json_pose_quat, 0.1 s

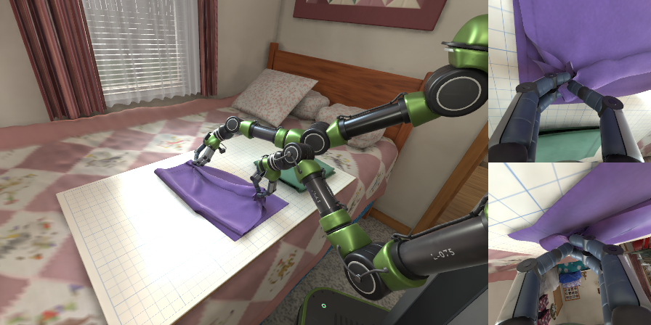R 838 -226 55, 32 67 -67, -83 54 14, 0, tips 0 -4 140, 12 8 144, -12 7 144. L 525 -138 69, 18 -6 -98, 92 -34 19, 0, tips 0 5 140, 12 -7 144, -12 -8 144. Base. Camera 401 540 614, 24 -82 -53, -94 -33 9
{"right": {"position": [0.838, -0.226, 0.055], "rotation": [0.324, -0.409, 0.816, 0.250], "gripper": 0.000, "thumb": [0.000, -0.004, 0.140], "index": [0.012, 0.008, 0.144], "middle": [-0.012, 0.007, 0.144]}, "left": {"position": [0.525, -0.138, 0.069], "rotation": [0.074, 0.816, 0.571, 0.057], "gripper": 0.000, "thumb": [0.000, 0.005, 0.140], "index": [0.012, -0.007, 0.144], "middle": [-0.012, -0.008, 0.144]}, "base": [0.000, 0.000, 0.000]}

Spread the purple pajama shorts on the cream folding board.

{"right": {"position": [0.838, -0.228, 0.056], "rotation": [0.333, -0.409, 0.812, 0.251], "thumb": [0.000, 0.016, 0.128], "index": [0.012, -0.012, 0.134], "middle": [-0.012, -0.011, 0.134]}, "left": {"position": [0.518, -0.150, 0.062], "rotation": [0.065, 0.821, 0.560, 0.092], "thumb": [0.000, -0.016, 0.128], "index": [0.012, 0.011, 0.134], "middle": [-0.012, 0.013, 0.133]}}
